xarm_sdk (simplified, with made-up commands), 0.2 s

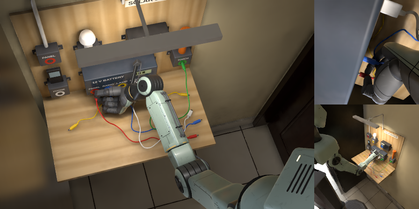R 757 -24 997, 68 70 -20, -15 -13 -98, 0, tips 19 44 128, 25 67 133, 8 54 77, -13 51 68. Base. Camera 134 317 2405, 29 -32 -90, -64 -76 7
arm.set_servo_cartesian([756.7, -23.6, 997.2, -101.5, 1.1, -44.3])
arm.set_gripper_position(0)
arm.move_thumb(18.9, 43.8, 128.5)
arm.move_index(24.6, 66.9, 132.8)
arm.move_middle(8.5, 54.2, 77.0)
arm.move_ring(-13.5, 51.0, 68.3)
base.move(0.0, 0.0, 0.0)

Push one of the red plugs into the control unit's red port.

arm.set_servo_cartesian([762.4, -26.3, 996.1, -101.5, 1.0, -44.3])
arm.set_gripper_position(1)
arm.move_thumb(26.8, 70.9, 110.8)
arm.move_index(31.3, 39.4, 110.9)
arm.move_middle(8.4, 54.1, 75.8)
arm.move_ring(-13.5, 51.2, 67.3)
base.move(0.2, 0.0, 0.0)
